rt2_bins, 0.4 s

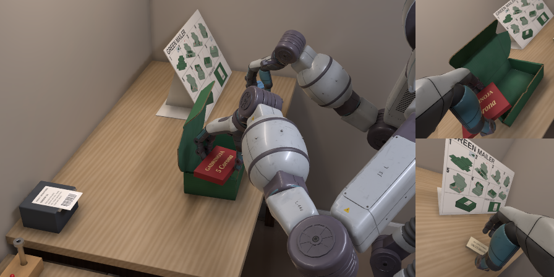R 586 -374 102, 2 -1 -100, 71 -71 2, 62, tips 21 17 153, 30 99 155, 5 99 154. L 601 112 143, 1 -1 -100, -94 34 -1, 86, tips 22 -10 153, 29 -119 156, 6 -114 155. Base. Camera 326 1342 1028, 21 -81 -54, -97 -26 1

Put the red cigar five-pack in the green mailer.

0 128 128 128 128 128 128 122 128 128 128 128 128 128 128 128 128 143 50 117 129 130 114 102 128 128 128 128 128 128 128 128 128 128 128 128
